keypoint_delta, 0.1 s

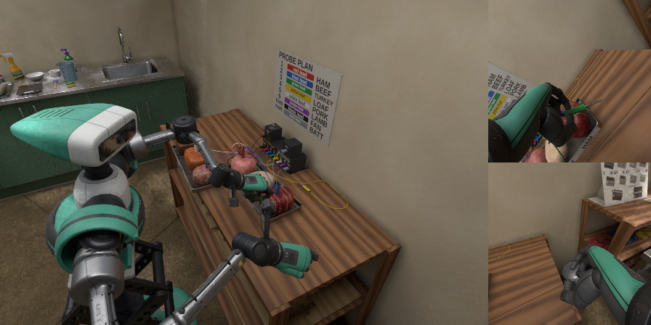R 140 666 507, 14 81 57, 96 3 -27, 12, tips 17 28 106, 17 66 108, 6 44 74, -10 40 66, -21 39 59. L 62 731 804, 21 94 28, -95 27 -18, 0, tips 18 -35 106, 19 -56 107, 7 -45 62, -10 -43 56, -22 -42 51. Base. Camera 905, 0 57 82, 100 0 0

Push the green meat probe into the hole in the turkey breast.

R500500500504500499496500501t500500500i500500500m500500500r500500500l501500500 L485493517501490530510487526t501490494i501510494m500500499r500499499l500500500
